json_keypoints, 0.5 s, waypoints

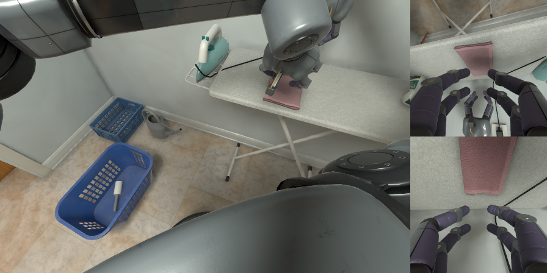R 557 -647 1014, 30 -31 -90, 70 71 -1, 36, tips 22 -27 176, 22 28 176, -22 27 176, -22 -27 176. L 412 -423 1019, 36 -61 -71, 87 50 0, 35, tips 22 27 176, 22 -27 176, -22 -27 176, -22 28 176. Camera 116 -29 1313, 52 -22 -83, -40 -92 0
{"right": {"points": [520.8, -610.8, 1122.0, 537.2, -667.2, 1013.7, 576.5, -627.6, 1013.4], "thumb": [21.7, -27.2, 175.9], "index": [22.1, 27.8, 176.2], "middle": [-22.1, 27.1, 175.7], "ring": [-22.1, -27.4, 175.9]}, "left": {"points": [369.5, -350.0, 1103.5, 436.2, -409.6, 1018.9, 388.3, -437.3, 1018.8], "thumb": [21.8, 27.3, 176.0], "index": [22.1, -27.2, 176.1], "middle": [-22.1, -27.3, 175.7], "ring": [-22.1, 27.6, 175.6]}}

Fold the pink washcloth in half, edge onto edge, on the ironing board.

{"right": {"points": [435.4, -636.4, 1179.5, 451.5, -692.4, 1070.9, 490.9, -652.8, 1070.7], "thumb": [21.7, -27.3, 175.9], "index": [22.1, 27.9, 176.1], "middle": [-22.1, 27.2, 175.6], "ring": [-22.1, -27.5, 175.9]}, "left": {"points": [325.1, -271.0, 1162.1, 391.9, -330.1, 1077.2, 343.8, -358.1, 1077.0], "thumb": [21.8, 27.4, 175.9], "index": [22.1, -28.1, 175.9], "middle": [-22.1, -27.4, 175.7], "ring": [-22.1, 27.7, 175.6]}}
